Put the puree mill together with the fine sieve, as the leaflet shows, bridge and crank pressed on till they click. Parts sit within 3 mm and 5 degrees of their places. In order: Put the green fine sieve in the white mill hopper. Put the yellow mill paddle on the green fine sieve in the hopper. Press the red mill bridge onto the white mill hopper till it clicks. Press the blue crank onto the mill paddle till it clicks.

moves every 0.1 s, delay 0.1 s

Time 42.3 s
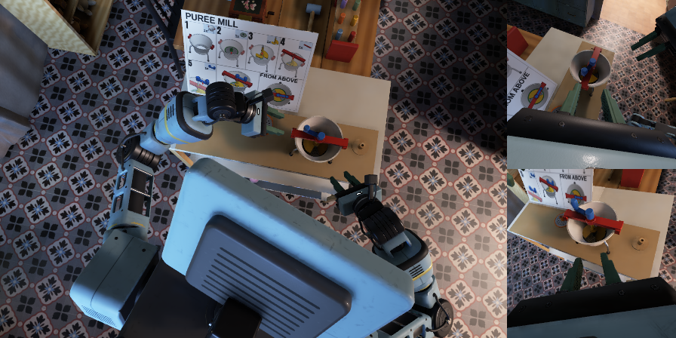C580 R560722283475571566594500535034e612717189 L518708318572569496494500400038e416710299

hold
hold
hold
hold
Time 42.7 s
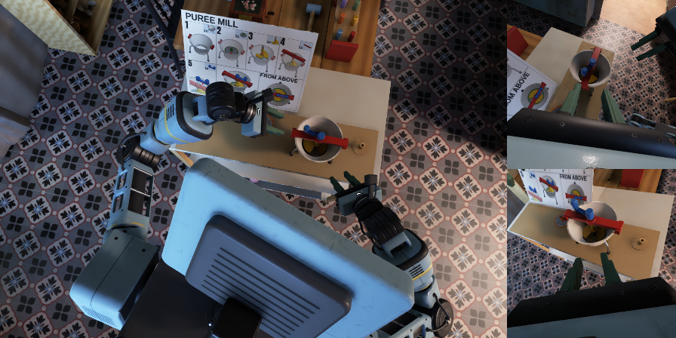C580 R560722283475571566594500535034e612717189 L518708318572569496494500400038e416710299

done
